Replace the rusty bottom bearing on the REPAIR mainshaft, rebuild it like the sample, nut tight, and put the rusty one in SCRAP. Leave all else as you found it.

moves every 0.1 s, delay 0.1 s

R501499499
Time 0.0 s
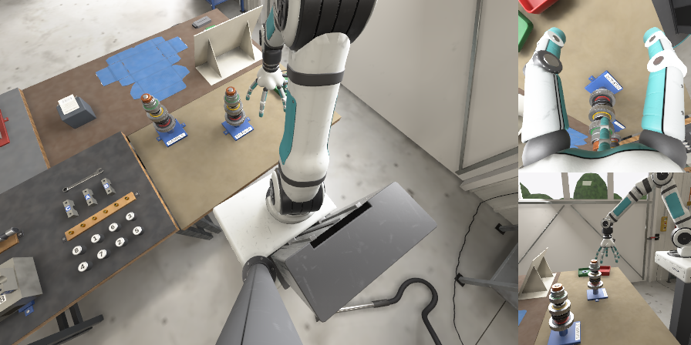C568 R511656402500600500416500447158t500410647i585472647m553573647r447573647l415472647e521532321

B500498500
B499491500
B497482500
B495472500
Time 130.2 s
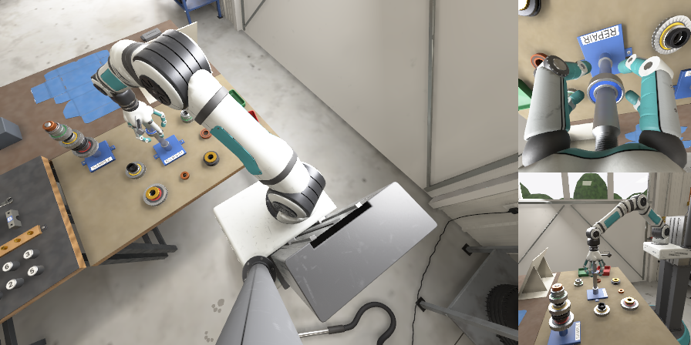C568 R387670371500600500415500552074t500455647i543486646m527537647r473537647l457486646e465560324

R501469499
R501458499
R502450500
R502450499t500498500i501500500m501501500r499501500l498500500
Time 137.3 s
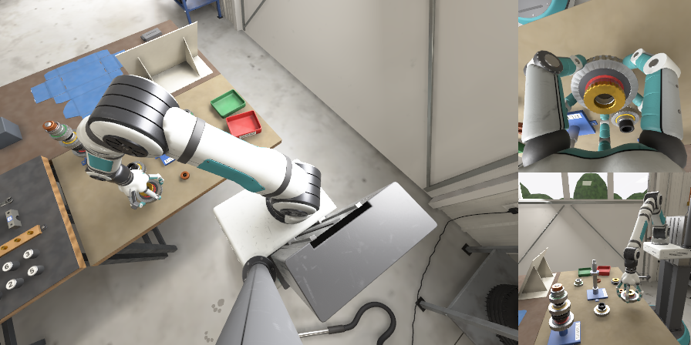C568 R383694311500600500415500552093t500445646i552484646m532544646r468545646l447484646e458558298

R502443502499500500500
R501443504
R501444509
R502445514
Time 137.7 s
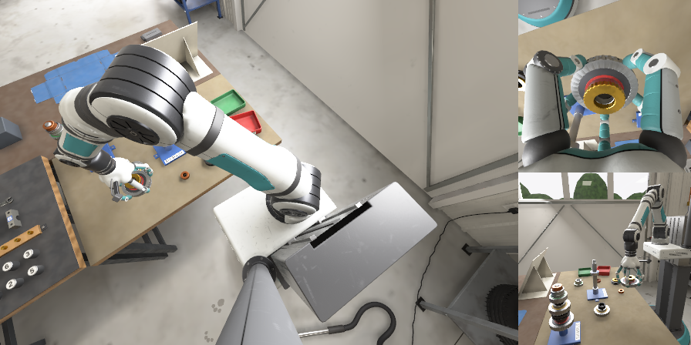C568 R383671311500600500415500552093t500445646i551484646m531544646r468544646l447484646e467548298

R503449521
R503453527
R503460535
R503466540
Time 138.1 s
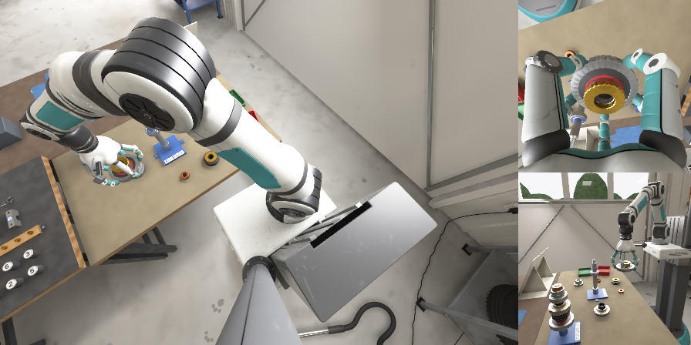C568 R384648320500600499415500552093t500445646i551484646m531544646r468544646l447484646e475542299

R504474545
R505479549
R505486551
R505491551
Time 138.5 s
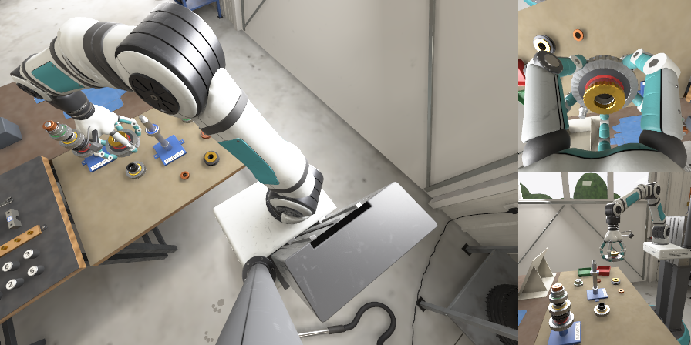C568 R385638339500600499415500552093t500445646i551484646m531544646r468544646l447484646e476543306

R504494549
R504495545
R504495538
R504496530
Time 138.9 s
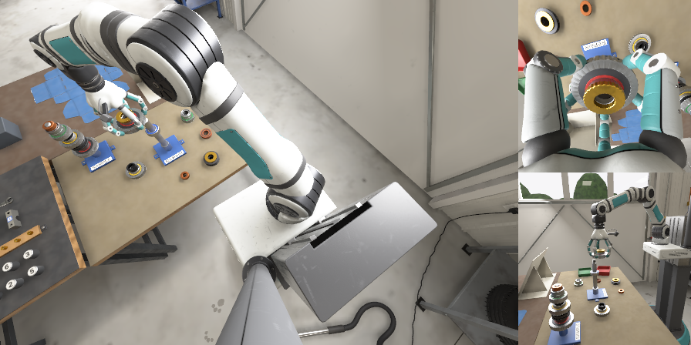C568 R386637361500600499415501552093t500445646i551484646m531544646r468544646l447484646e474548315

R503500520
R503504512
R502505505
R502504501
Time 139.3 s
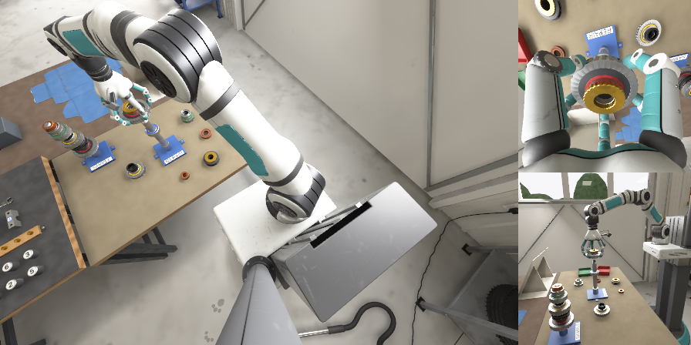C568 R387639371500600499415501552093t500445646i551484646m531544646r468544646l447484646e472551319

hold
R502496499
hold
hold
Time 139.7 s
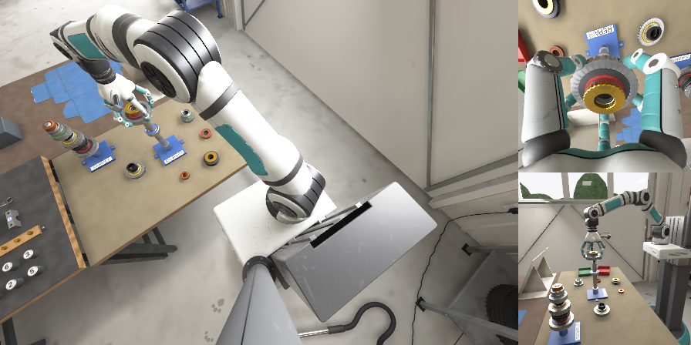C568 R387641371500600499415500552093t500445646i551484646m531544646r468544646l447484646e472552320

hold
hold
hold
R502495499
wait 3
R502499500t500543484i445516471m467452471l557515470
R503504500501500500500
R503508499
R502509499
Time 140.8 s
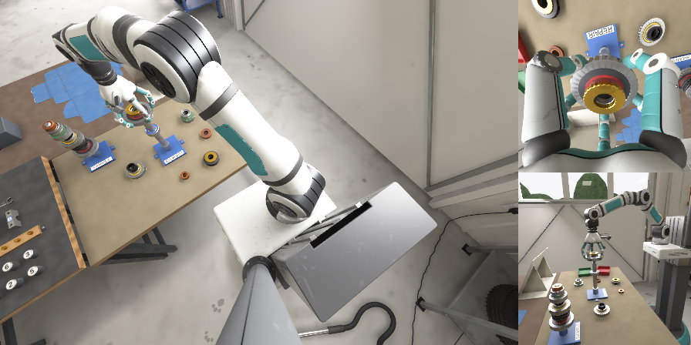C568 R387642371500600500415500552093t500445646i551483646m531544646r468544646l447483646e471552320

R501510499
R501509500
R502509500
R502510500
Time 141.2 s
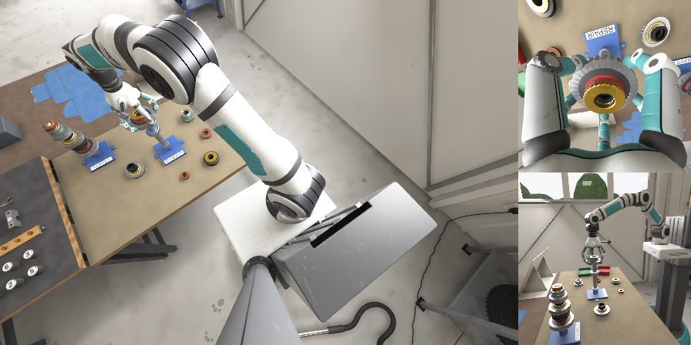C568 R387649371500600500415500552093t500445646i551483646m532544646r468544646l447483646e470553320

R502513499
R502515499
R502518500
R502521500
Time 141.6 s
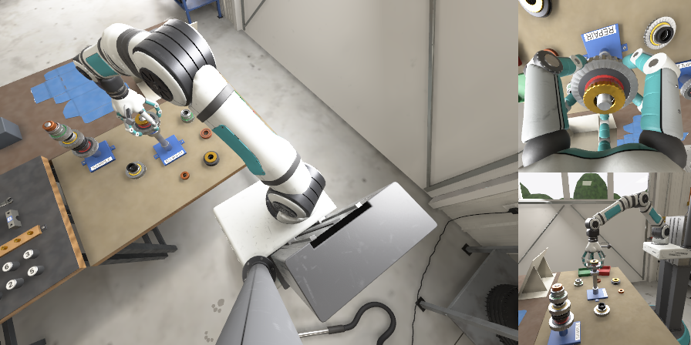C568 R387657371500600500415500552093t500445646i551483646m532544646r468544646l447483646e468556322

R501519500
R501515500
R502512500
R502515500t500534490i455514482m473462482r526461482l547512481
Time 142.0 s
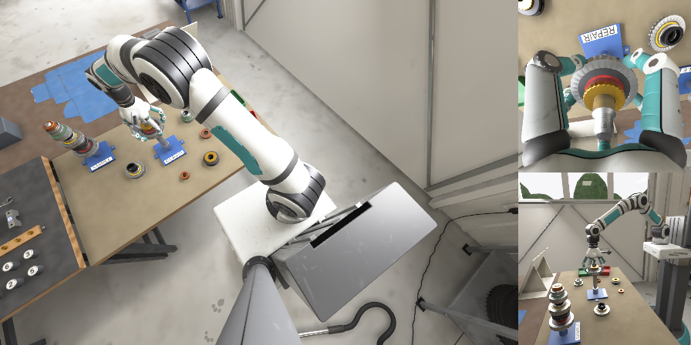C568 R387666371500600500415500552093t500445646i551483646m532544646r468544646l447483646e466559323

R502510500t500512498i483505497m490486497r510485497l518504497
R502504500t500499500i500500501m500500501r500500501l500500501
hold
Ri500501500m500501500r500501500l499500500
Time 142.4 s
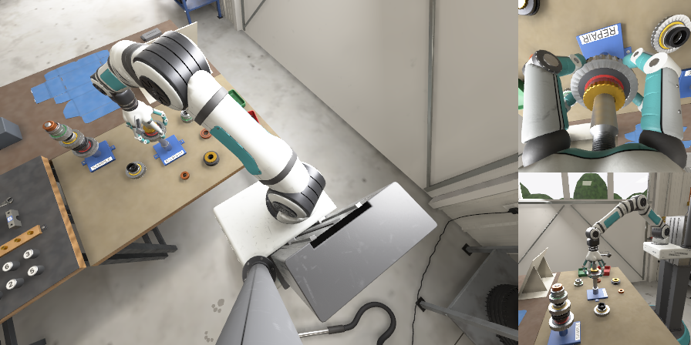C568 R387670371500600500415500552095t500444646i552483646m532544647r467544646l447483646e465561324

R502499499t500501500i500500499
Rt500498500i501499499m501502499r498502499l498499499
Rt500494500i506498499m504505499r496505499l494498499
Rt500489500i510497500m507509499r493508499l491497500
Rt500493500i508498500m505507500r495506500l493498500
Rm503504500r498503500l497499500
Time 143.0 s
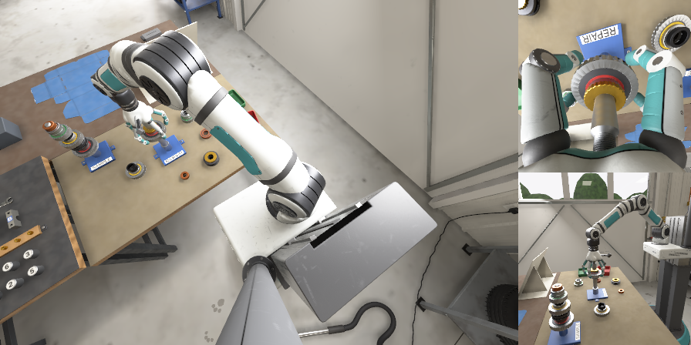C568 R387670371500600500415500552109t500437646i559481646m536550646r463550646l440481646e465560324

Ri501500500
hold
Rm500499500
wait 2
R501492500
R501483500
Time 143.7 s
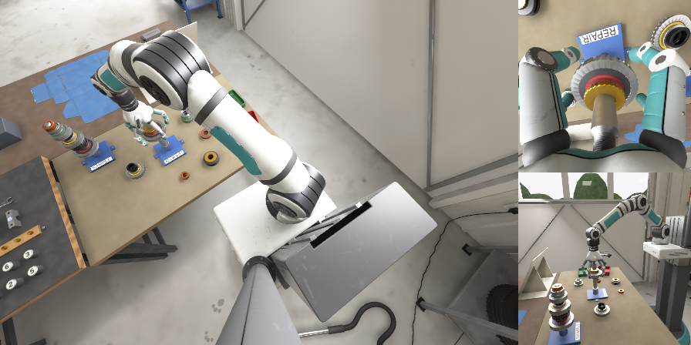C568 R387670371500600500415500552117t500434646i563480646m539553646r461553646l437480646e465560324

R502469500
R502457499
R502449499
R502450499t500502500i497501500m498498500r502498500l503501500
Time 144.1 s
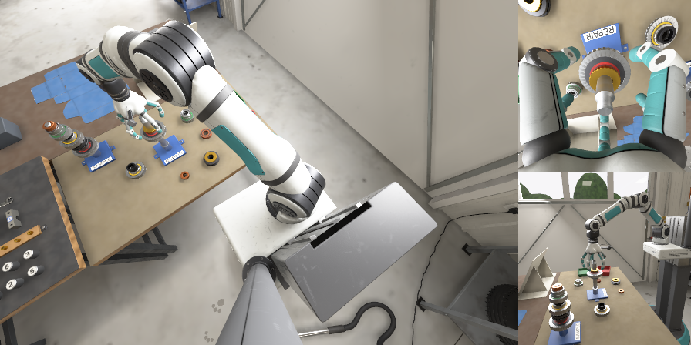C568 R387655371500600500415500552117t500434646i563480646m539553646r461553646l437480646e468556322

R504460499t500506500i494502500m496496500r504495500l506502500
R509472498t500509500i491503500m494493500r505492500l509503500
R520484495t500511500i494502500m497496500r503495500l506502500
R533492492i495502500m497496500r503495500l505501500
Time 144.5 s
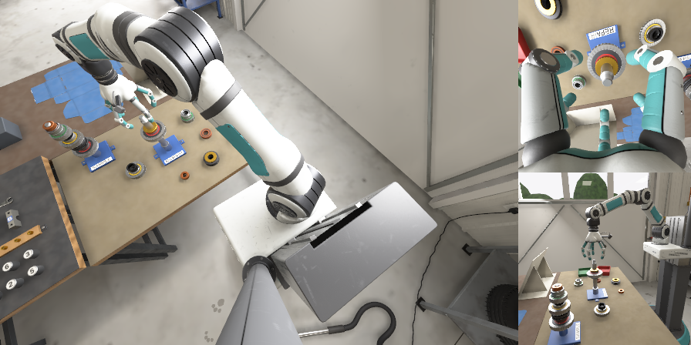C568 R389640370500600500415500552104t500440646i557482646m535549646r465548646l444482646e473550319

R544497489t500504500i495501500m497496500r503496500l504501500
R551499487t500503500i492502500m495493500r505493500l508502500
R554502485t500517497i474508495m484478495r516479495l526508495
R554505485t500500501i499500500m499499500r501500500l501500500
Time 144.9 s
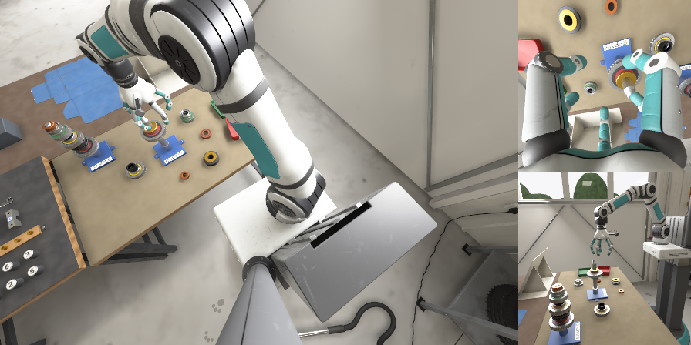C568 R408640366500600501415499552090t500447646i550483646m531543646r469543646l450484646e485539314

R552512486r497504501
R550520487l487496502
R545529489t500496500
R538536490
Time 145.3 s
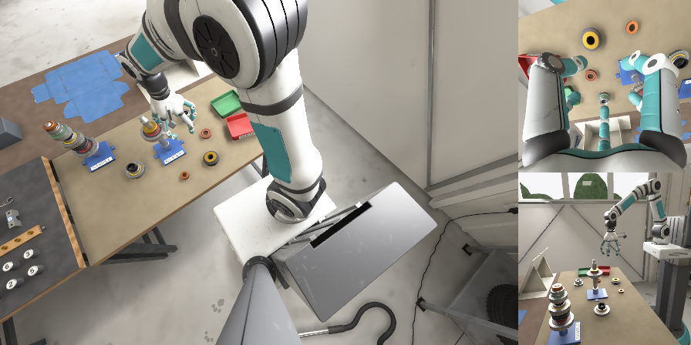C568 R430647360500600500415499552090t500447647i549484646m531543646r469542647l450484646e498532307

R529543492
R522549494
R514552497
R508553498
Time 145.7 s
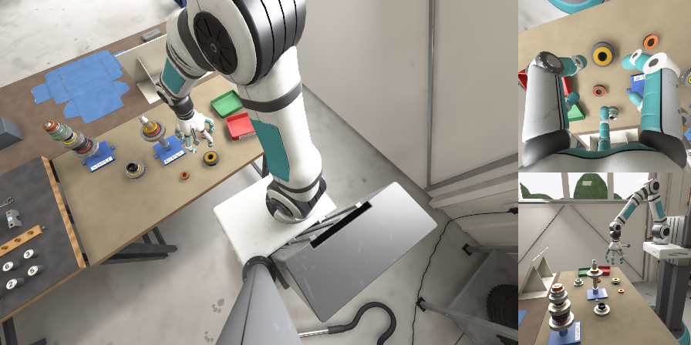C568 R440664357500600500415500552091t500446647i551483646m531543646r468543647l449483646e498532309

R504553499
R502550499
R501540500500499501500
R501528500
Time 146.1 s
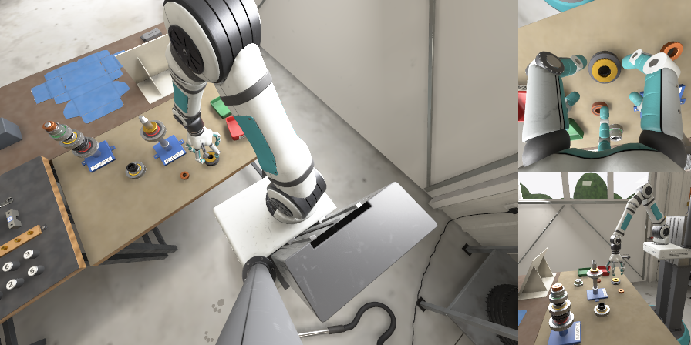C568 R442689356500600500415500552092t500446647i551483646m531543646r468543647l449483646e487541319

R502518500
R502510499
R501504499
hold
